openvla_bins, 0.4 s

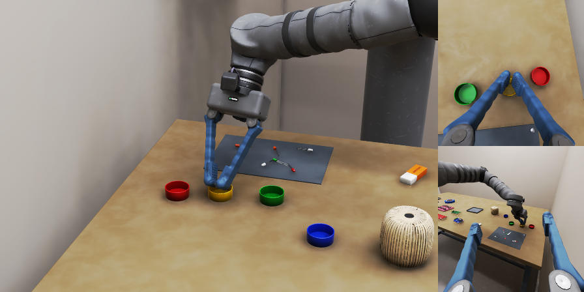R 44 -372 1515, 12 51 -85, -97 -11 -20, 124. L -3 59 1223, -26 96 -8, -88 -20 42, 5. Camera 1487, -1 -89 -45

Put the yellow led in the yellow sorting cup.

128 128 128 128 128 128 255 128 128 129 128 128 128 18
